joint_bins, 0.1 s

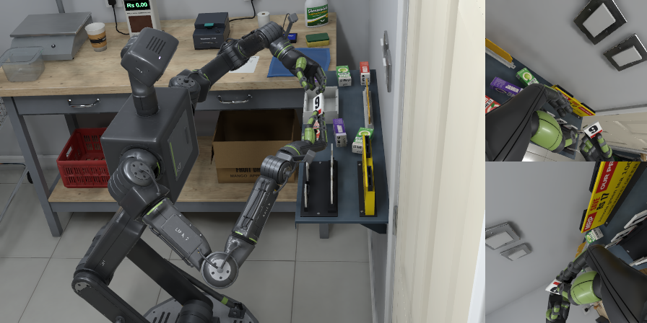R joints 50 22 -46 113 58 -33 151, 477 101 235, 4 84 54, 62 40 -68, 0, tips 15 38 124, 24 51 126, 6 54 126, -10 43 56, -22 42 50. L joints 69 76 -34 124 92 -66 118, 448 215 262, 29 -90 -31, -77 -42 48, 27, tips 15 -26 124, 24 -68 125, 6 -68 125, -10 -40 65, -21 -39 59. Torso joints 411. Base. Camera 707 -1403 1188, -24 78 -58, 97 22 -10

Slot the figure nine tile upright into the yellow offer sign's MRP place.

128 128 128 128 128 128 128 0 128 128 128 128 128 128 128 128 128 128 128 128 128 128 128 128 125 127 130 123 130 145 83 128 128 128 128 128 128 128 128 128 128 128 128 128 128 128 128 128 128 128
